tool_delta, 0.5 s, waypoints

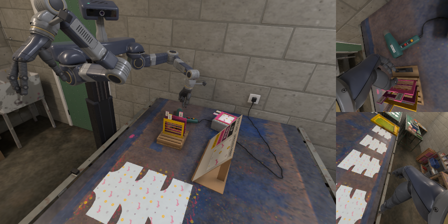R -367 202 478, 15 99 -3, -51 5 -86, 96, tips 15 -12 123, 21 106 124, 4 106 125, -13 107 122, -28 104 102. L 154 576 1068, -11 85 -51, 17 -49 -86, 19, tips 15 -30 124, 24 -64 125, 6 -64 125, -10 -41 66, -22 -39 60. Base. Camera 790, 2 51 86, 100 -5 0

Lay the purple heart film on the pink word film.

R500501500t500500500 L388562509554480536500t500500500i500500500m500499500r500500500l500500500 B500500500
